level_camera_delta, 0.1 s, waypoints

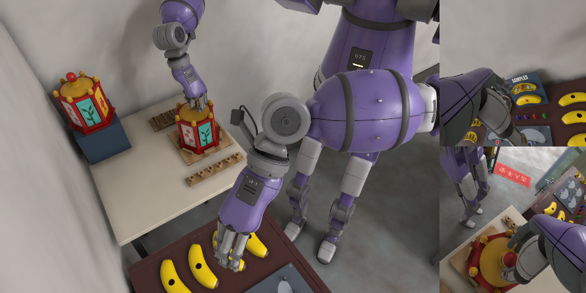R -140 647 774, -24 94 25, 65 34 -68, 37, tips 15 21 124, 24 73 126, 6 73 125, -10 40 66. L -7 516 259, 0 100 0, 58 0 82, 96, tips 15 12 123, 21 -106 124, 4 -106 125, -13 -107 122. Base. Camera 1632, -6 75 66, 100 8 0

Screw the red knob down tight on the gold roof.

R500500502500415500499t499500500i500500500m500500500r500500499 L500501500500500500500 B499500500
